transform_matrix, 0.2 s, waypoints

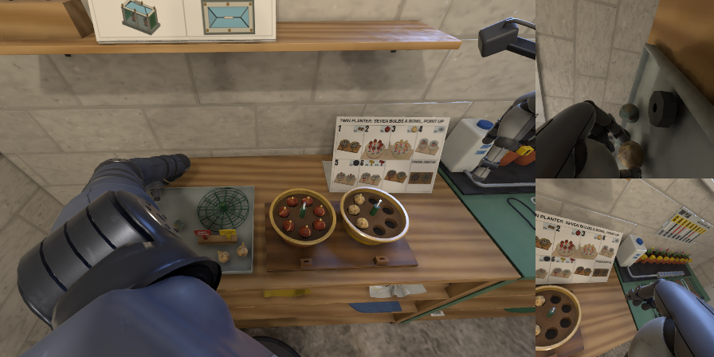R 553 -27 462, 0 0 -100, 100 0 0, 96, tips 15 -12 123, 21 106 124, 4 106 125, -13 107 122, -28 104 102. L 127 704 30, -61 -31 -73, 65 -72 -24, 17, tips 15 -24 124, 15 -68 125, 7 -44 74, -10 -41 65, -21 -39 59. Base. Head 43 47. Camera 108 55 697, 49 46 -74, 68 -73 0
right matrix: 0.000 1.000 0.000 0.553 1.000 0.000 0.000 -0.027 0.000 0.000 -1.000 0.462; gripper: 0.096; thumb: 0.015 -0.012 0.123; index: 0.021 0.106 0.124; middle: 0.004 0.106 0.125; ring: -0.013 0.107 0.122; little: -0.028 0.104 0.102
left matrix: 0.450 0.654 -0.608 0.127 0.622 -0.718 -0.312 0.704 -0.640 -0.238 -0.730 0.030; gripper: 0.017; thumb: 0.015 -0.024 0.124; index: 0.015 -0.068 0.125; middle: 0.007 -0.044 0.074; ring: -0.010 -0.041 0.065; little: -0.021 -0.039 0.059
base: 0.000 0.000 0.000
head: 0.753 0.826

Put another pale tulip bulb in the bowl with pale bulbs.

left matrix: 0.450 0.654 -0.608 0.127 0.622 -0.718 -0.312 0.704 -0.641 -0.238 -0.730 0.030; gripper: 0.002; thumb: 0.016 -0.036 0.121; index: 0.016 -0.059 0.123; middle: 0.007 -0.044 0.071; ring: -0.010 -0.041 0.063; little: -0.020 -0.039 0.056
